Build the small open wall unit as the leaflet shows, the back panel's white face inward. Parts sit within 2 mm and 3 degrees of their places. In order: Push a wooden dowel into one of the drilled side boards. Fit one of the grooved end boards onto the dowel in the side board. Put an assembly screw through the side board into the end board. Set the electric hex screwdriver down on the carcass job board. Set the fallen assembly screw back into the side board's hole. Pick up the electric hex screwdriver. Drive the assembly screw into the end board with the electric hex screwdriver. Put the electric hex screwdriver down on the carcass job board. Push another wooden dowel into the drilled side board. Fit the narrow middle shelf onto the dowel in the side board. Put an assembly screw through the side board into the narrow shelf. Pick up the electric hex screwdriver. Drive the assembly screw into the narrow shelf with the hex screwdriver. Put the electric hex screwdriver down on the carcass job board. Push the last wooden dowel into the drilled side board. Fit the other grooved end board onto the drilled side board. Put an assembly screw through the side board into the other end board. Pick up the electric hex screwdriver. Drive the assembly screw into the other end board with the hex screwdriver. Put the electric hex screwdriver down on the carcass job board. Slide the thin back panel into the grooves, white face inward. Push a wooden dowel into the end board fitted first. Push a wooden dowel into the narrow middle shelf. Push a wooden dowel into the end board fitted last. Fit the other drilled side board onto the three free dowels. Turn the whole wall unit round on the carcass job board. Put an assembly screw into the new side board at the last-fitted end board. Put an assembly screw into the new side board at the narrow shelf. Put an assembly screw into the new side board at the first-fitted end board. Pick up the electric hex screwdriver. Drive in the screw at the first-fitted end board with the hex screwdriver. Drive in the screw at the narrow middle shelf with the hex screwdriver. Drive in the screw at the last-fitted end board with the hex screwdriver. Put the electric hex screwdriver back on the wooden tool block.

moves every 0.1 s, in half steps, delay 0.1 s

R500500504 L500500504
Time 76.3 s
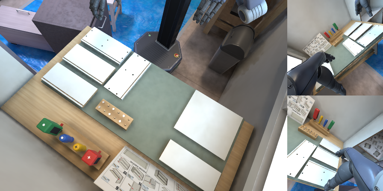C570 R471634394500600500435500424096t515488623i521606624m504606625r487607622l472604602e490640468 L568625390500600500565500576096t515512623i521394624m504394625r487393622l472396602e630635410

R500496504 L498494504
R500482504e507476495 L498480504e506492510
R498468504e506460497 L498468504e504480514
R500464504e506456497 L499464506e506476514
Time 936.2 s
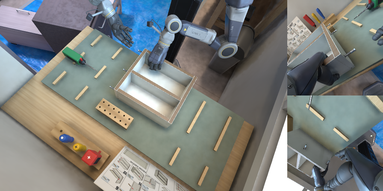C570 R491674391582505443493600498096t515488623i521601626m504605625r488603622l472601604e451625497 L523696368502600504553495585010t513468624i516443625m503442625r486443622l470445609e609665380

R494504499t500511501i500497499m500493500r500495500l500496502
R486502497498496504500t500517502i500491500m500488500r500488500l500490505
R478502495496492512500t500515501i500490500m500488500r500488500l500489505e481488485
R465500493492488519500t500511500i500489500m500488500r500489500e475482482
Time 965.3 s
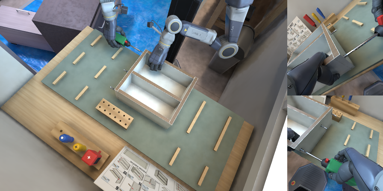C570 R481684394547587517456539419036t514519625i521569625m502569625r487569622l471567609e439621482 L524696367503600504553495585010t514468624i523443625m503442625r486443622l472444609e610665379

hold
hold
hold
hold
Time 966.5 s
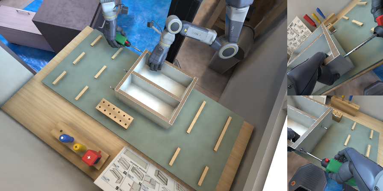C570 R481684394547587516456539419036t514519625i521569625m503569625r487568621l471567609e439621482 L524696367503600504553495585010t514468624i523443625m504443625r486443622l472445609e610665379

hold
R506502497
Rt509553474m502489497l501496499
hold
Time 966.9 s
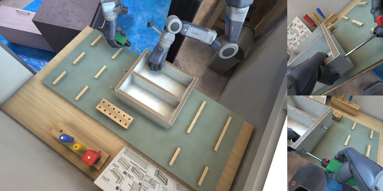C570 R481684394547587516456539419036t514519625i521569625m503569625r487568621l471567609e439621481 L524696367503600504553495585010t514468624i523443625m504443625r486443622l472445609e610665379

R508500497
hold
hold
Lt513466484i497518492
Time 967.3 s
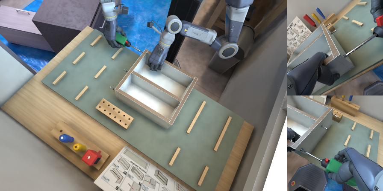C570 R481684394547587516456539419036t515519625i521569625m504569625r487568621l471566609e439621481 L524696367503600504553495585010t514468624i523443625m504443625r486443622l472445609e610665379

hold
R508500497
hold
hold
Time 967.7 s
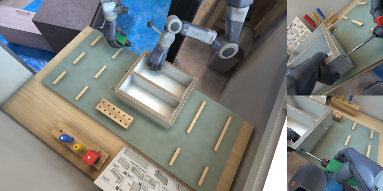C570 R481684394547587516456539419036t515519625i521569625m504569625r487568621l472566609e439621481 L524696367503600504553495584010t514468624i521443625m504443625r486443622l472445609e610665379

hold
R508502497
hold
R508500497
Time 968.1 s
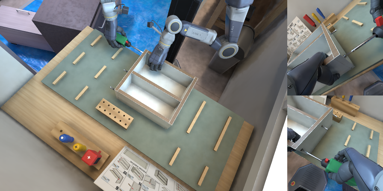C570 R481684393547587516456539419036t515518625i521569625m504569625r487568621l472566609e439622481 L524696367503600504553495584010t514468624i521443625m504443625r486443622l472445609e610665379

hold
R509500496
hold
hold
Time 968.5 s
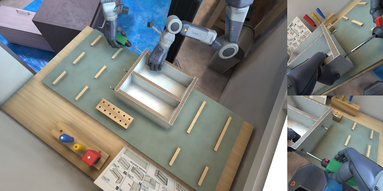C570 R481684393547587516456539419036t515518625i521569625m504569625r487568621l472566609e439622481 L524696367503600504553495584010t514468624i521443625m504443625r486443622l472445609e610665379

hold
hold
hold
hold
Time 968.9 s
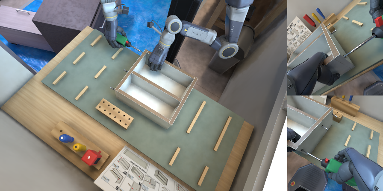C570 R482684393547587516456539419036t515518625i521569625m504569625r487568621l472566609e439622481 L524696367503600504553495584010t514468624i521443625m504443625r486443622l472445609e610665379

R509500496
hold
hold
R511502497
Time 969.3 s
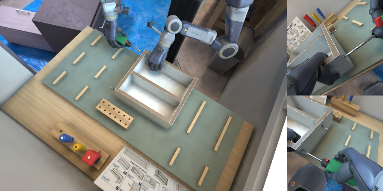C570 R482684393547587516456539419036t515518625i521569625m504569625r487568621l472566609e439622481 L524696367503600504553495584010t514468624i521443625m504443625r486443622l472445609e610665379

hold
hold
hold
R511500497
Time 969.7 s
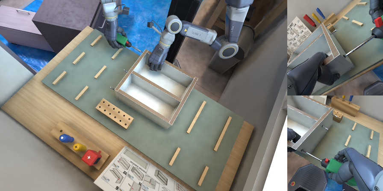C570 R482684393547587516456539419036t515518625i521569625m504569625r487568621l472566609e439622481 L524696367503600504553495584010t514468624i521443625m504443625r486443622l472445609e610665379

hold
hold
hold
R511500497
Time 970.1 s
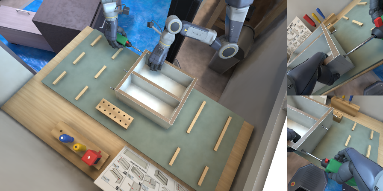C570 R482684393547587516456539419036t515518625i521569625m504569625r487568621l472566609e439622480 L524696367503600504553495584010t514468624i521443625m504443625r486443622l472445609e610665379

hold
Lt514466484r502506498
hold
R511500497
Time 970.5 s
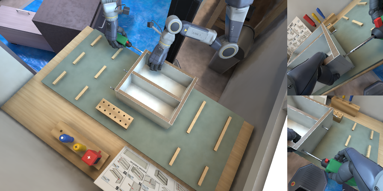C570 R482684393547587516456539419036t515518625i521569625m504569625r487568621l472566609e439622480 L524696367503600504553495584010t514468624i521443625m504443625r486443622l472445609e610665379

Rt510553474i499476492m500490498r500496500
hold
hold
R509500496
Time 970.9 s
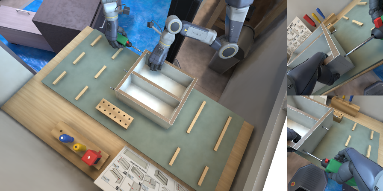C570 R482684393546587516456538419036t515518625i519569625m503569625r487568622l471566609e439622480 L524696367503600504553495584010t514468624i521443625m504443625r487443622l472445609e610665379

hold
R509502496
hold
hold
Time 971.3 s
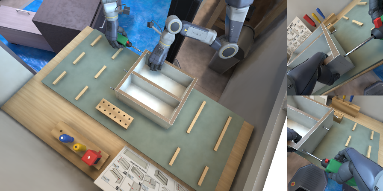C570 R483684393546587516456538419036t514518625i519569625m503569625r487569622l471566609e439622480 L524696367503600504553495584010t514468624i521443625m504443625r487443622l472445609e610665379

Rr501494499
hold
hold
hold
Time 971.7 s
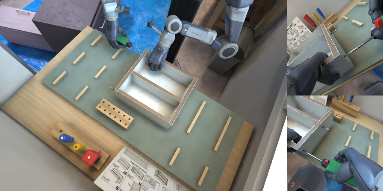C570 R483684393546587516456538419036t514518625i519569625m503569625r487569622l471566609e439622480 L524696367503600504553495584010t514468624i521443625m504443625r487443622l472445609e610665379

R511500497
hold
hold
hold
hold
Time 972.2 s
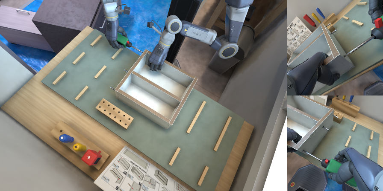C570 R483684393546587516456538419036t514518625i519569625m503569625r487569622l471566609e439622480 L524696367503600504553495584010t514468624i521443625m504443625r487443622l472445609e610665379

hold
hold
R512502495
hold
hold
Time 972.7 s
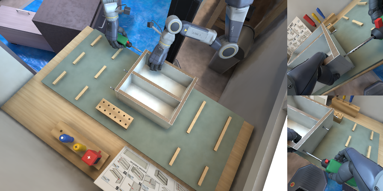C570 R483684392546587516456538419036t514518625i519569625m503569625r487569622l471566609e439623480 L524696367503600503553495584010t514468624i521443625m504443625r487443622l472445609e610665379

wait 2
R510500498503500495500e489500478 L491504504
R507498499496500498500 L494504503500498500500
R504498500493500501500 L495502502
R502498501492500503500 L496502500501498498500
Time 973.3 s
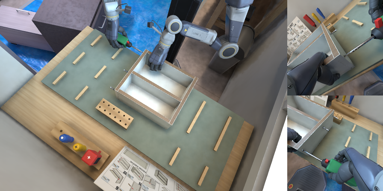C570 R483683393544589512455533417036t515519625i519569625m503569625r487569622l471566609e440622483 L524696367504600503554495584010t515468624i521443625m504443625r487443622l472445609e610665378

R499500502494502503500
R497502501494502503500i501475492m501489497r500493498
R496502500
R493502501
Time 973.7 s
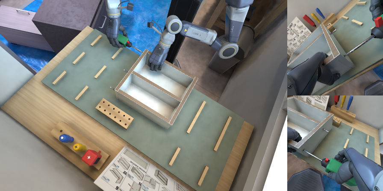C570 R483683393540591506454526415036t516519625i520570625m503570626r487569622l471566609e442622486 L524696367504600503554495584010t516468624i521443625m504442625r487443622l473445609e610665379

R486502504
R479502509
R470502514
R464504517t505552474i499473491m500488497
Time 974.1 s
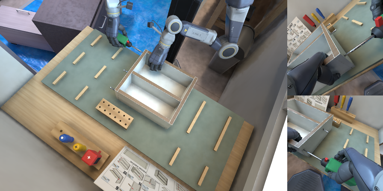C570 R481683394541591505455525415036t519520625i522570626m504570626r487568622l473566609e443620489 L524696367504600504554495584010t517468624i521443626m504442625r488443622l474445609e609665379

R470504514 Li498519491m500505498
Rt501550475i499469490m501486496r501493498
Lt510466484i500518492
R498500499 Lt509466484i504515494l499504499
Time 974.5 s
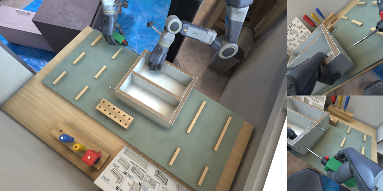C570 R477683396541591506453526415035t522521624i523572626m504570627r487568622l472565609e443618491 L524696367504600504554495584010t518468624i516443625m503443625r488444622l474445609e610665379

Rt500550475i497470489l500497500
Li502517493l498504499
Rt499550475m500486495l501497500
R497500501 Lt507467485i500518492l498503499
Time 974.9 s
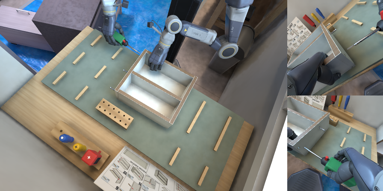C570 R477683396541591506453526415035t521521624i523572626m504570627r487568622l472565609e443618491 L524696367504600503554495584010t518468624i519443625m503443625r488443622l474446609e610665379

hold
Rt498550475l501498499
Lt506467485i502517493l497503499
hold
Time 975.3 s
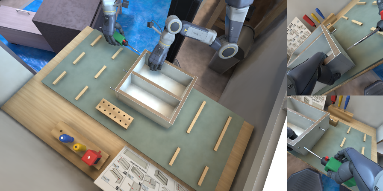C570 R477683396541591506453526415035t520521624i523572626m504570627r487568622l473566609e443618491 L524696367504600504554495584010t518468624i518443625m503443625r488443622l474445609e610665379

Rt497545480i498474492m500488496l501498499
Rt495542483i498476493m500489496r501493498
Rt495539485i498478494l501499500
Rt495537486m501490497r501493498 Lt505467485m501506498
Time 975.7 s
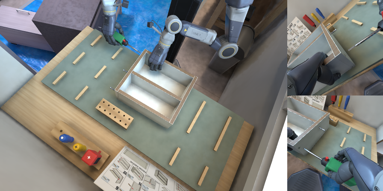C570 R477683396541591506453526415036t518521625i521572626m504570627r487569622l473567609e443618491 L524696367504600503554495584010t518468624i519443625m503442625r488443622l473445609e610665379

Rt496536487i499480494m501491497r501493498l501499500
Rt496535488i500481495r501493498
Rt497535488i500482495 Lt504467485i501518492
Rt497534489i500483496r501493498 Lt502482495i501509497m500503499r500503499l499501500
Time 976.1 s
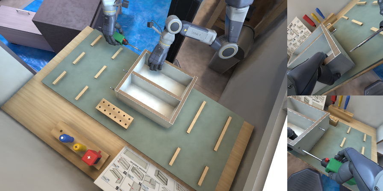C570 R477683396541591506453526415036t515520625i521571626m504571627r487570623l472569609e443618491 L524696367504600503554495584010t518468624i519443625m504443625r488443622l473445609e610665379

Rl502498500 Lt501500500i499500500m499500500r500501500l500500501
Rt498533489i499484496m500492497r501493498 Lt500501500i499498500m500498500r500498500l500499500
Rl501498499 Lt500502500i499497500m500497500r500497500l499498500
Rr501493498l501498499 Lt500503500i500497500m500496500r500496500l500498500
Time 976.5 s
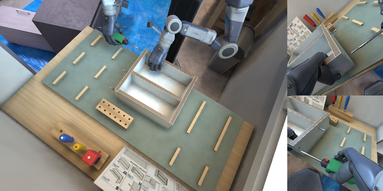C570 R477683396541591506453526415036t514519624i521570626m504571626r487570623l473570609e443618491 L524696367504600503553495585014t518470625i518441625m504441625r487442622l474444609e609665379

Lt499506500i500492500m500492500r500490499l498490500
Lt498510499i501490500m500490500r500490499l499486500
Lt498507499i502492500r500491499
Lt499502500l500492500
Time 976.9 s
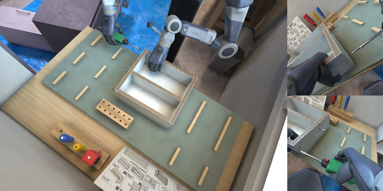C570 R478683396541591506453526415036t514519624i521570626m504571626r487570623l472570609e443618491 L524696367505600504553495585028t517476625i519433625m504433625r487433622l472434610e609665379

Rt500533490r501493498l500499500 Lt499499500r500498500
Li501499500
hold
Lt500499500
hold
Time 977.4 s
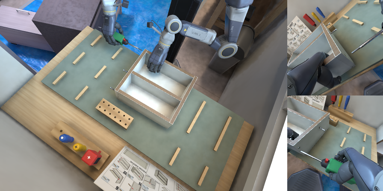C570 R478683396541591506453526415037t514519625i521570626m504571626r487570623l472570609e443618491 L524696367505600504553494585034t515478624i521429625m504429625r487428621l472426610e609665379

hold
R483502502 L494490499
R469502499503498499500 L494474499
R453504482505498498500t501533490l500498500 L494452499499500502500
R440504459508498497500e458486437 L492434498498502504500
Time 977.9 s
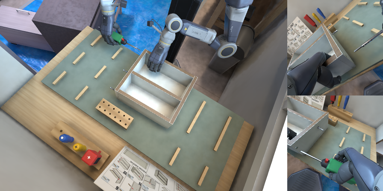C570 R473683396541591507454527416037t514519625i521570626m504571626r487570623l472570609e441615489 L524692367504600504553495585033t515477624i521429625m504429625r487428621l472426610e607666382

R433502433512498495500e449486408 L492422498498504508500e488508523
R434502415513498493500e452494389 L490420497498506512500
R440502412510498494500e463496386 L489430492498506512500
R445502419509498496500 L488448485499504511500e489500490
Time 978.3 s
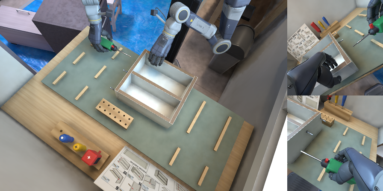C570 R460683380545588515457536417037t514519625i521570626m504571626r487570623l472570609e432613469 L524675367497600502556500583033t515477624i521429625m504429625r487428621l472426610e602669391

R459500445508498497500t502533490l500497500 L479470475498502504500e488494451
R476500469 L471486465499500497500e479490441
R482502482503500499500 L469494461502498496500e479486446
R488502489 L459496445503496495500
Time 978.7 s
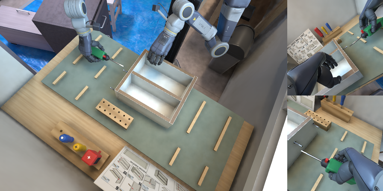C570 R454683369546586521459542419037t515519625i521571626m504571626r487570622l471569609e430613458 L520670360495600502557501582033t515477624i521429625m504429625r487428621l472426610e597666376

L447498425502494492500
L444502418502494492500
L447510425502494492500
L462530444501494494500
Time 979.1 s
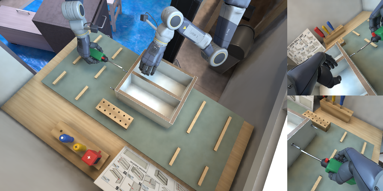C570 R453683368547586521459542419037t515519625i521571626m504571626r487570622l471569609e430613457 L510669344501600504553496585033t515477624i521429625m504429625r487428621l472426610e586658360

L477548466
L490562485e528514519
L496568498500500500500
L499568502
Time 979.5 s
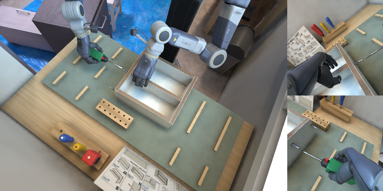C570 R453683368547586521459542419037t515519625i521571626m504571626r487570622l471569609e430613457 L505680337503600505551494586033t515477624i521429625m504429625r487428621l472426610e588659362

R497500501 L499566502
L499556502
L499546502
L497536501
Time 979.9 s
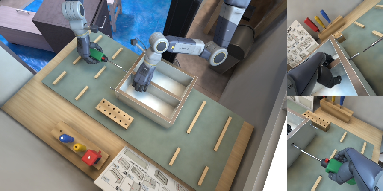C570 R453683368547586521459542419037t515519625i521571626m504571626r487570622l471569609e430613457 L506692337503600505551494586033t515477624i521429625m504429625r487428621l472426610e591662366

L497524501
L499516502
L497512501
L497512501
